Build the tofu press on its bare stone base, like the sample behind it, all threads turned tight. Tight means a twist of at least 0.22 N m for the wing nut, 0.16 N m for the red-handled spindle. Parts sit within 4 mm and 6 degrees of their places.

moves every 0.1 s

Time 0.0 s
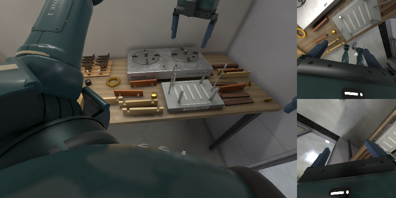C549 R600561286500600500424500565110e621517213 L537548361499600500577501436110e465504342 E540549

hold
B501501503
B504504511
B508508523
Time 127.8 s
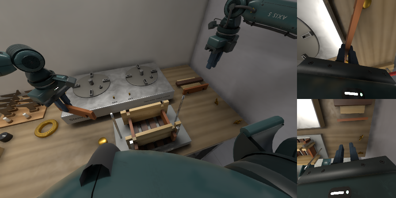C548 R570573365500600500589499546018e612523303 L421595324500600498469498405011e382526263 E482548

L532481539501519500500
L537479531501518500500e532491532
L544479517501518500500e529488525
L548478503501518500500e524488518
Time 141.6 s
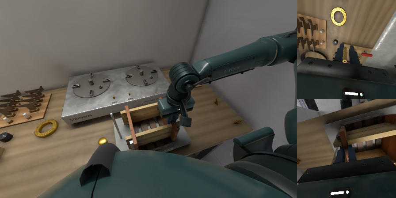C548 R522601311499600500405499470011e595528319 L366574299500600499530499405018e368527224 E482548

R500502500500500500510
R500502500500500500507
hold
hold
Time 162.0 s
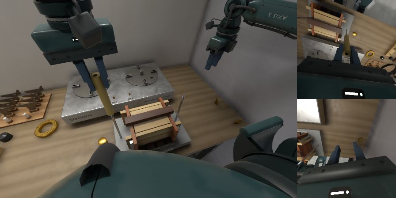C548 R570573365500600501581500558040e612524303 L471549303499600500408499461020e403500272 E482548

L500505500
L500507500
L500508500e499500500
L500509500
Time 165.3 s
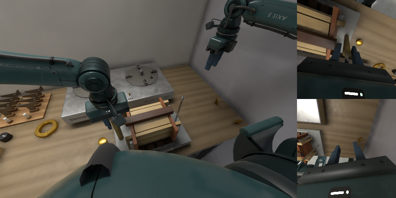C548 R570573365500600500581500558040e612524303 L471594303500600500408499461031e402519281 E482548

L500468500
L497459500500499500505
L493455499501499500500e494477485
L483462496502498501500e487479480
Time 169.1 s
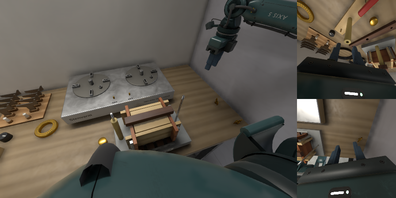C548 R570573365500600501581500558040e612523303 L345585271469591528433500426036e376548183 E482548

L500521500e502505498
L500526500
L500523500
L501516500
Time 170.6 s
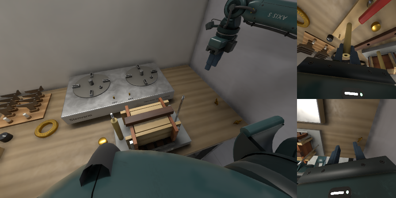C548 R570573365500600500581500558040e612523303 L345595271469591528433500426020e377549182 E482548

L500493500
L500485500
L501472501
L502461501500501500500
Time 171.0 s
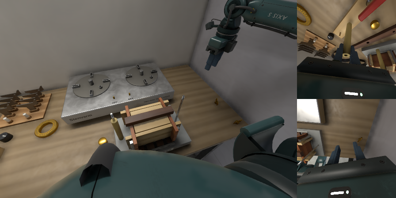C548 R570573365500600501581500558040e612523303 L345589271469591528433500426020e377549182 E482548

L509453503500505500500e496500507
L519451506500509500500
L532457510500512500500
L542468513500514500500
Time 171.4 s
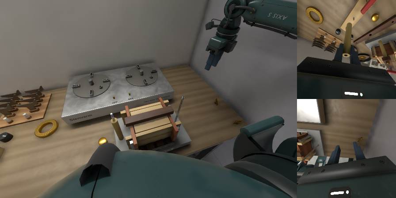C548 R570573365500600501581500558040e612523303 L353570273472591532425500434020e375547186 E482548

L549478515500514500500
L553484516500514499500
L555488517500514499500
L555489517500514499500
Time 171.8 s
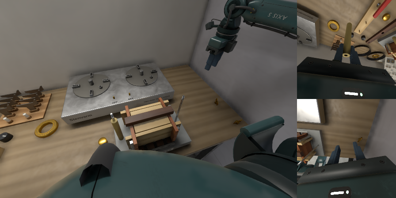C548 R570573365500600500581500558040e612523303 L375562280479591537413500451020e372542192 E482548

L555489517500514500500
L555488516500514500500
L555488516500513499500
L555488517500513499500e496470534
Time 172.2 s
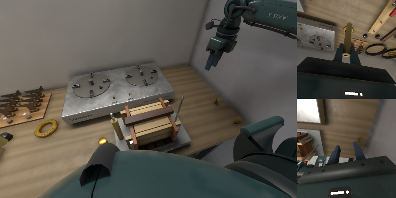C548 R570573365500600501581500558040e612523303 L398557286487591540405500469020e369533204 E482548

L555488517500514500500
L554487516500514500500
L555488516500514499500
L555488516500514499500e511466541
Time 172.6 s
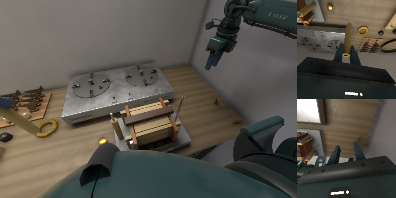C548 R570573365500600501581500558040e612523303 L422552293495591541401499489020e370518221 E482548

L555487516500514499500
L555487516500514499500
L555488517501514499500
L555488517501514500500e527473541
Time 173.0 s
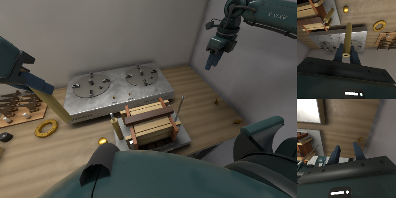C548 R570573365500600501581500558040e612523303 L445547300504591541400500510020e378505240 E482548

L555487515500514500500e531474539
L555487515500514500500e533478537
L555488516500513499500e534484536
L554488516501513499500e536487534
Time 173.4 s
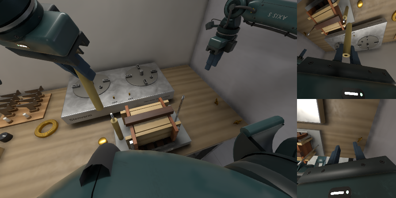C548 R570573365500600501581500558040e612523303 L468541306512591539404500529020e392495257 E482548

L555488515501514499500e538489532
L555487515500514500500e540491530
L555487515500514500500e542494528
L554488515501514500500e543496525
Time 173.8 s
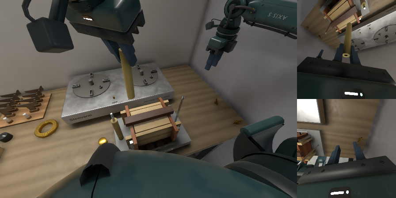C548 R570573365500600501581500558040e612523303 L492536312519591536412500548020e410491270 E482548

L554488515501514499500e544499523
L555488515500514499500e546501521
L554489515500513499500e548503518
L553492514501513500500e548505516
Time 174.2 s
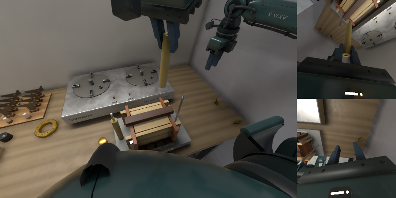C548 R570573365500600501581500558040e612523303 L515531319527591531424500565020e430492279 E482548

L548504513501513500500e543510514
L541519511501512500500e534515513
L527532508500509499500e519519513
L514537505500506499500e505518511
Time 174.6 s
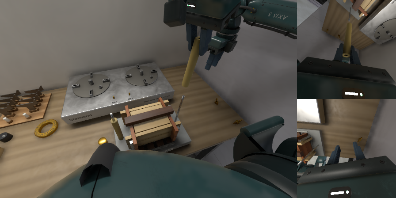C548 R570573365500600500581500558040e612523302 L533538323531591526436500577020e445497285 E482548

L504531502
L500520500501501500500
L499510500
L499504500
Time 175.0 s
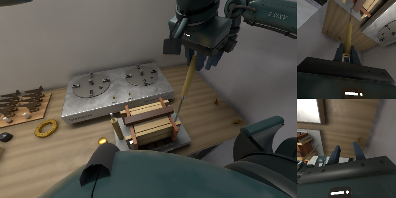C548 R570573365500600501581500558040e612523303 L534548323533591526438500579020e444501287 E482548

hold
L500500500
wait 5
L500501500
L500502500
L500504500
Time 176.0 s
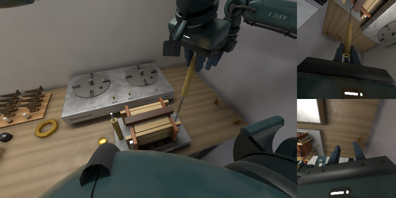C548 R570573365500600500581500558040e612523303 L534548323533591526438500579020e444502287 E482548

L500505500
L500507500
L500508500
L500509500
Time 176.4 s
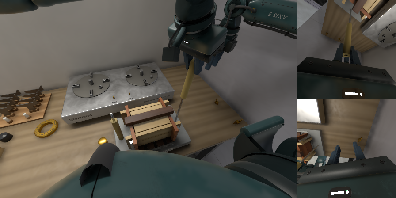C548 R570573365500600500581500558040e612523303 L534551323533591526438500579020e444503288 E482548

L500509500
L500508500
L500506500
hold
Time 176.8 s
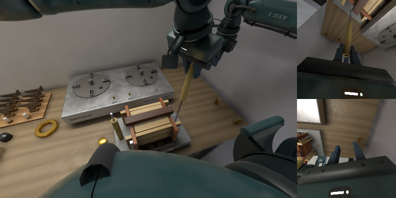C548 R570573365500600500581500558040e612523303 L534554323533591526438500579020e444504289 E482548

L500501500
hold
hold
L500506500
L500514500e500502501
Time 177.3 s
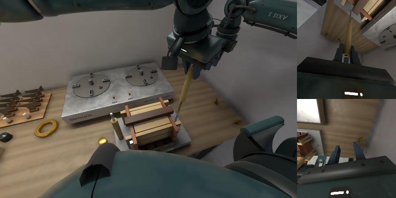C548 R570573365500600501581500558040e612523303 L534556323533591526438500579020e444505289 E482548

L500527500e500506503
L500537500e500512506
L500546500e501518508
L500549500e503520508
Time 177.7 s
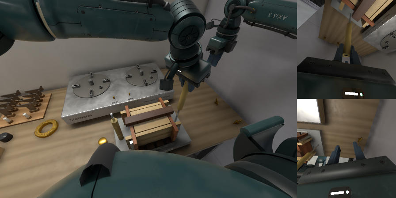C548 R570573365500600501581500558040e612523303 L534571323533591526438500579020e444510291 E482548

L500549500e504520507
L500544500e505518506
L500535500e504516505
L500526500e503511503
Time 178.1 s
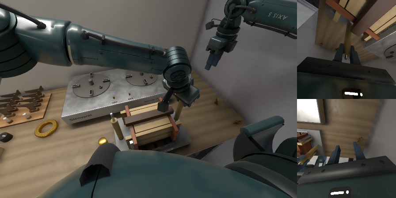C548 R570573365500600501581500558040e612523303 L534589323533591525438500579020e445518294 E482548

L500519500
L500513500
L499507500
hold
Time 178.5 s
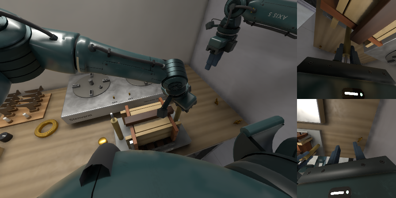C548 R570573365500600501581500558040e612523303 L534595323533591526439500579020e446520294 E482548

hold
L500502500
L500502500499500501512
hold
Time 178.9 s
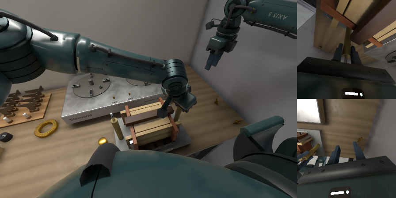C548 R570573365500600501581500558040e612523303 L534595323533591525439501579029e446520294 E482548

L500501500500500500500
hold
L499498500
L499493501
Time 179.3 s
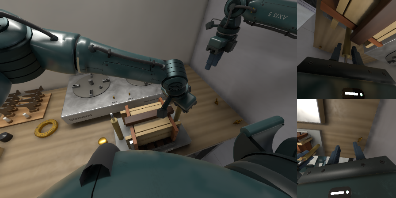C548 R570573365500600500581500558040e612523303 L534595323533591525439500579032e446520294 E482548

L500486501
L500474500
L500462500500499500523
L498456499500497500500e496475492
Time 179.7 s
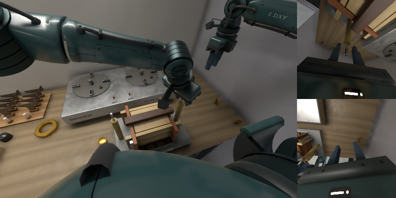C548 R570573365500600500581500558040e612523303 L534582323532591526438500578040e445516293 E482548

L494454499499493501500
L486460496499488501500
L478469494499483501500
L470481492499481501500
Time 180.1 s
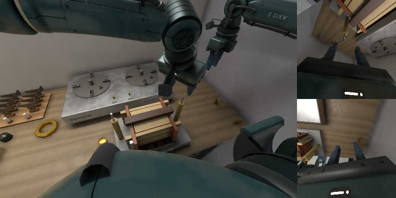C548 R570573365500600500581500558040e612523303 L527567321526592530423500564055e441505289 E482548

L465490491498481501500e480479487
L462498490498481501500
L462502489498481501500
L461505489498482502500
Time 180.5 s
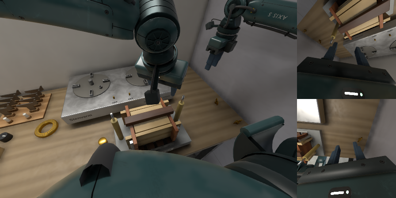C548 R570573365500600500581500558040e612523303 L510566317515593534409500540055e432497283 E482548

L462505489498482501500e480489487
L462505489498481501500e481488486
L462504488498481501500e481490487
L462504488497481501500e480492487
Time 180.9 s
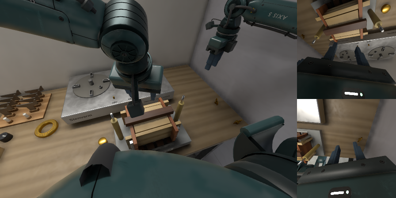C548 R570573365500600501581500558040e612523303 L494568312505594534401500514055e423493278 E482548

L462505488497481500500e480494486
L462505488498481500500
L462505488498481500500
L462504488498481500500
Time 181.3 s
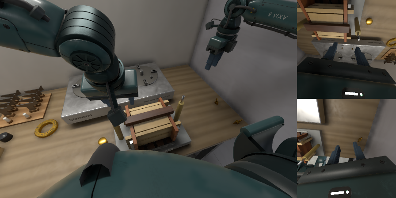C548 R570573365500600500581500558040e612523303 L478570307496595531401500485055e413491272 E482548

L463504488498481500500e480497484
L462505488498481500500e480497482
L462505488498482500500e479499482
L463504488498482500500e478501481
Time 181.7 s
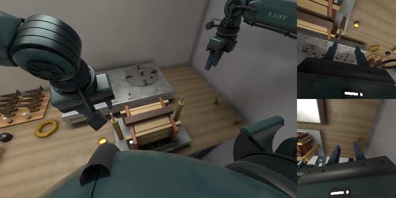C548 R570573365500600500581500558040e612523303 L462572302488596526409500459055e404490264 E482548

L463504488498481499500e478502480
L463505487498481499500
L463505487498481499500
L463504487498481499500
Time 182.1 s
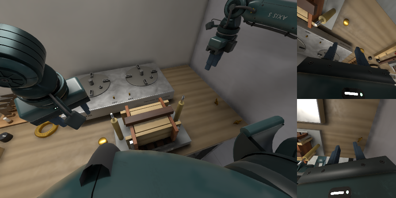C548 R570573365500600500581500558040e612523303 L446574296483597520424500435055e394492255 E482548

L463504487498481500500e479507475
L463504488498481499500e480507474
L463504488499481499500e480510473
L463504487499482499500e478516473
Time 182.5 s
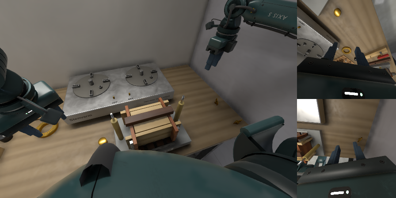C548 R570573365500600501581500558040e612523303 L430575291480597513445500416055e384496244 E482548

L464505487499482499500e475527474
L464505487499481499500e474535474
L463505487499481499500e478534472
L463504488499481498500e481533470
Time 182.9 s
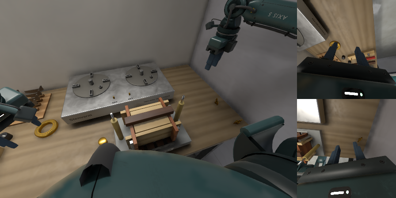C548 R570573365500600500581500558040e612523302 L415577285480598506470500405055e374509232 E482548

L464504488499481498500e486530471
L464505487499481499500
L464505487500481499500
L464504488500481499500
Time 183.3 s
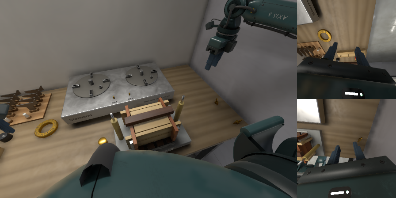C548 R570573365500600500581500558040e612523303 L399579280482598500498500400055e369522218 E482548

L464504487500481499500
L465504488500482499500
L465504488500481498500
L464504488500481498500
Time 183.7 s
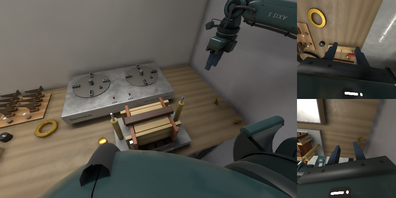C548 R570573365500600500581500558040e612523303 L384581275486599496526499403055e368531208 E482548

L464505488500481499500
L464505488501481499500
L465504488501481499500
L465504488501482499500
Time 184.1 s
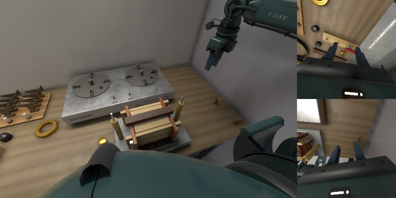C548 R570573365500600501581500558040e612523303 L369583270489599493551500414055e369538200 E482548

L465504488501482499500
L464504489501481499500
L464504489501481499500
L465505489501481499500
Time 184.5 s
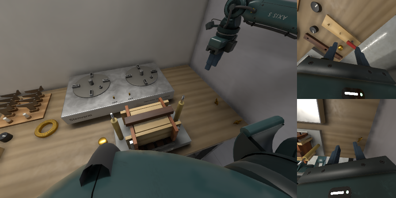C548 R570573365500600500581500558040e612523302 L354584265494599492573499432055e370541197 E482548

L465505489502481499500
L464504489502482500500
L464504488501482500500
L465504489501481500500
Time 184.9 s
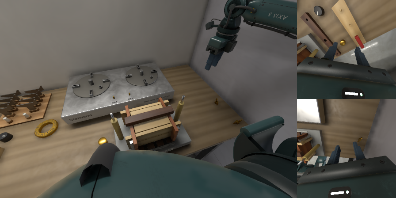C548 R570573365500600501581500558040e612523303 L338586261497600493589500455055e370541196 E482548

L465504490502481500500
L464504489502481500500
L464504489502481500500
L465506489502482500500
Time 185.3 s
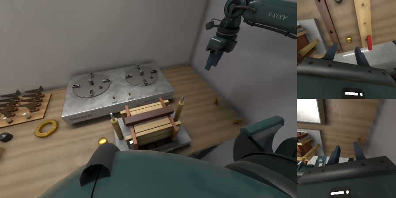C548 R570573365500600501581500558040e612523303 L323588256499600496598500481055e370539199 E482548

L465509489502482500500
L467514490502481500500
L470519491502481501500
L476526493502481501500
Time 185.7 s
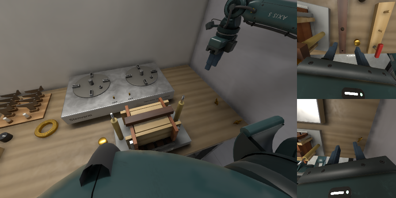C548 R570573365500600501581500558040e612523303 L309595252500600498600500509055e368536205 E482548

L483532495501483501500
L490537497501488501500
L495538499
L498530500500498500500
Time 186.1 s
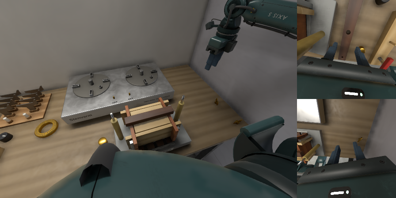C548 R570573365500600501581500558040e612523303 L306611251500600499597500524055e367538211 E482548

L499519500
L500509500
hold
hold
hold
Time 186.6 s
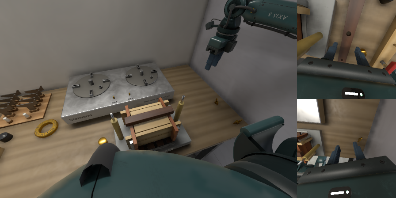C548 R570573365500600500581500558040e612523303 L306614251500600499597500524055e367539213 E482548

L500500500
L500501500
hold
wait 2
L501504500
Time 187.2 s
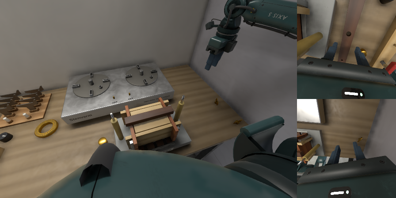C548 R570573365500600500581500558040e612523303 L306615251500600499597500524055e367539213 E482548

L501509500
L500516499501501500500
L500522499
L500526499
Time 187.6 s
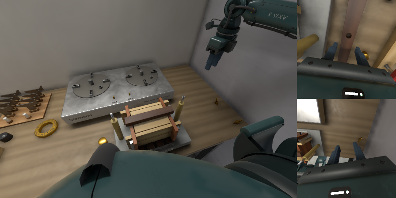C548 R570573365500600501581500558040e612523303 L306622251500600500597500523055e367541215 E482548

L500525500
L500519500
L500511500
L500505501
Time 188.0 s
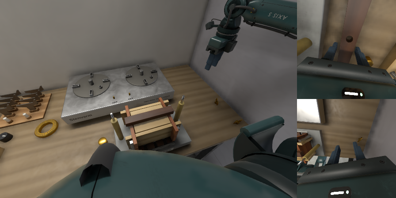C548 R570573365500600501581500558040e612523303 L306629251500600500597500524055e367544219 E482548

L500501501
hold
L500500499500500500460
L500500499500500500460
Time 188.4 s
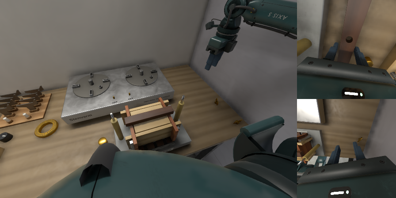C548 R570573365500600501581500558040e612523303 L306630251500600500597500523046e367544219 E482548

L500500500500500500460
L500500500500500500460
L500500500500500500490
L500500500500500500490
L500500500500500500490
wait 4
L500494500
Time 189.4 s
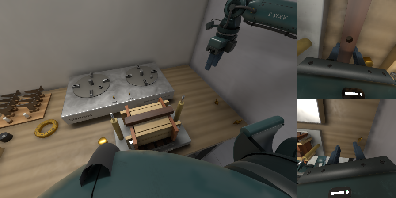C548 R570573365500600500581500558040e612523303 L306629251500600500597500523039e367544219 E482548

L500485500
L501471501
L505461502500502500500
L516459505500506500500
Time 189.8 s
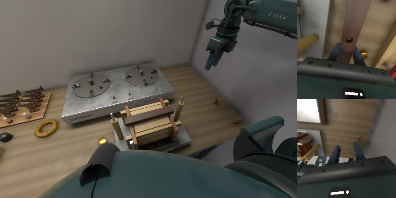C548 R570573365500600500581500558040e612523303 L308616251500600500598500521039e367540213 E482548

L529463509500509500500
L541473513500510500500
L549481516500511499500
L553485517500512499500
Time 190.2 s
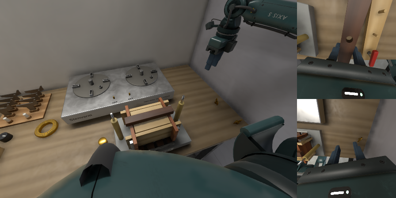C548 R570573365500600500581500558040e612523303 L325606257500600500600500506039e370540198 E482548

L554486518500512499500
L554486518501512499500
L554486517500512499500
L555487517500512499500
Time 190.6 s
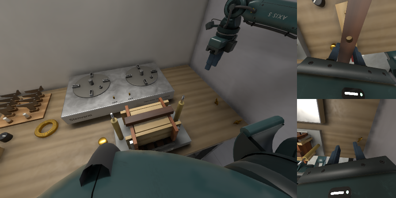C548 R570573365500600500581500558040e612523303 L348599264499600500599501488039e372541192 E482548

L555487518500512499500
L554487518500512498500
L554486517500512498500
L554486517500512499500
